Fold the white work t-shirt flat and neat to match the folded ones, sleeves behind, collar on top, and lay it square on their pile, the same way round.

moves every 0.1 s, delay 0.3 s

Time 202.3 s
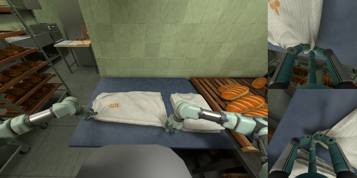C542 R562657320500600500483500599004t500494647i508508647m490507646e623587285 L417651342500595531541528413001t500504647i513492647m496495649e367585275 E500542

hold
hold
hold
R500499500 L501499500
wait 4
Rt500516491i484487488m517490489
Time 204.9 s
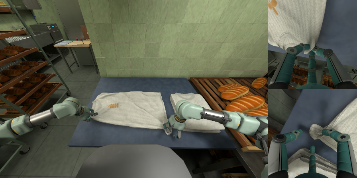C542 R563653319500600500488500599063t500460647i534519646m466520647e624585285 L417652342500595531541528413001t500504647i513492647m496495649e367585275 E500542

R501488498500506500500
R501488500501507500500
R501490504500509500500
R501491508500512500500
R500492511500513500500
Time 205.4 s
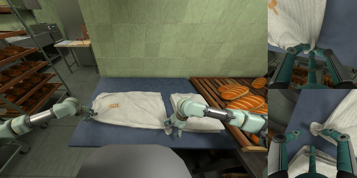C542 R564648318500600500499500600063t500460647i534519646m466520647e625581285 L417652342500595531541528413001t500504647i513492647m496495649e367585275 E500542

R500492511500513500500
R500492511500513500500
R500492511500513500500
R500492511500514500500
R500492512500514500500
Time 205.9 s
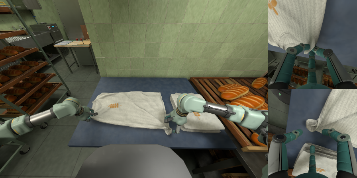C542 R564644323500600500519500598063t500460647i534519646m466520647e624578288 L417652342500595531541528413001t500504647i513492647m496495649e367585275 E500542

R500492512501513500500
R500492511500513500500
R500492511500513500500
R500493510500513500500
R500495507
